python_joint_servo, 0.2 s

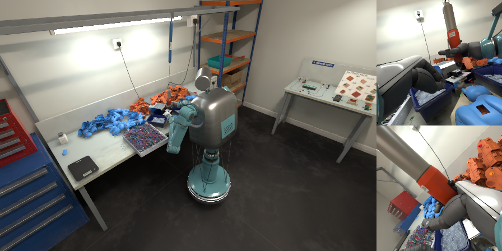R joints 44 16 -44 81 103 -16 21, 592 58 187, -2 100 0, 100 2 1, 13, tips 25 4 123, 20 34 105, 6 31 74. L joints 12 27 -35 125 -20 -42 72, 504 84 118, 55 -48 -69, -82 -15 -55, 0, tips 15 -41 124, 21 -51 125, 4 -49 124. Torso joints 252. Base. Camera -718 1027 1110, 57 -57 -59, -71 -70 -1
right.servo_j([0.763, 0.271, -0.776, 1.407, 1.800, -0.287, 0.360])
right.gripper.move(0.013)
right.move_thumb(0.025, 0.004, 0.123)
right.move_index(0.020, 0.034, 0.105)
right.move_middle(0.006, 0.031, 0.074)
left.servo_j([0.214, 0.470, -0.618, 2.174, -0.348, -0.732, 1.255])
left.gripper.move(0.000)
left.move_thumb(0.015, -0.041, 0.124)
left.move_index(0.021, -0.051, 0.125)
left.move_middle(0.004, -0.049, 0.124)
torso.move(0.252)
base.move(0.000, 0.000, 0.000)

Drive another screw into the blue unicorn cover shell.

right.servo_j([0.768, 0.260, -0.761, 1.384, 1.810, -0.304, 0.340])
right.gripper.move(0.014)
right.move_thumb(0.025, 0.005, 0.123)
right.move_index(0.020, 0.033, 0.105)
right.move_middle(0.006, 0.034, 0.065)
left.servo_j([0.079, 0.277, -0.642, 2.230, -0.601, -0.874, 1.253])
left.move_thumb(0.015, -0.044, 0.123)
left.move_index(0.020, -0.048, 0.124)
